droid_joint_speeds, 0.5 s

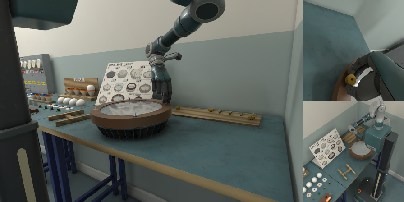R joints 69 43 -102 103 82 -103 -157, 375 -200 105, 0 1 -100, -74 -68 0, 19, tips 15 31 124, 23 65 125, 6 64 125, -10 40 62, -21 40 56. Torso joints 821. Base. Camera -248 -545 249, 82 54 -21, 54 -84 -5

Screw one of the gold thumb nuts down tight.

[-0.12, 0.16, 0.24, -0.23, 0.49, 0.25, 0.73, 0.97, 0.000, 0.002, 0.000, 0.001, -0.002, 0.000, 0.000, 0.000, 0.000, 0.000, 0.002, -0.008, -0.002, 0.002, -0.006, -0.001, 0.000, 0.000, 0.000]
